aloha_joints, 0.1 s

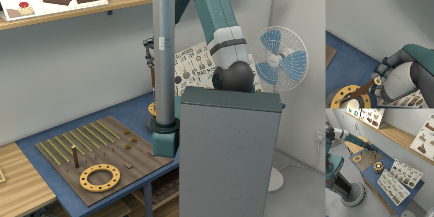R joints -37 31 106 7 0, 525 366 1203, 0 0 -100, 80 60 0, 7, tips 15 35 124, 24 57 125, 6 56 125. Torso joints 888. Base. Camera -846 -12 1764, 85 21 -48, 23 -97 -2
[-0.642, 0.541, 1.841, 0.114, -0.003, 0.07, 0.015, 0.035, 0.124, 0.024, 0.057, 0.125, 0.006, 0.056, 0.125, 0.888, 0.000, 0.000, 0.000]

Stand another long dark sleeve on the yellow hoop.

[-0.642, 0.552, 1.843, 0.102, -0.002, 0.00, 0.017, 0.041, 0.122, 0.022, 0.053, 0.124, 0.006, 0.054, 0.124, 0.888, 0.000, 0.000, 0.000]
